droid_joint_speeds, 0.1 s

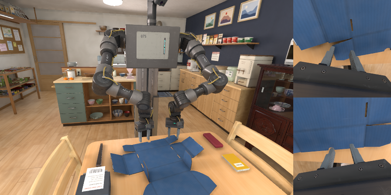R joints 53 11 -105 90 -67 -36 147, 344 -75 752, 0 1 -100, 34 -94 -1, 44. L joints 51 18 -103 96 -67 -39 150, 334 118 752, 0 0 -100, -24 -97 0, 44. Torso joints 862. Base. Camera 1139 -186 1290, -94 14 -31, 14 99 2

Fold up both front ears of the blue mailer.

[0.20, 0.29, 0.03, 0.53, -0.19, 0.03, -0.02, 0.60, 0.28, 0.28, -0.13, 0.51, -0.06, 0.10, -0.11, 0.60, -0.004, 0.000, 0.000, 0.00]
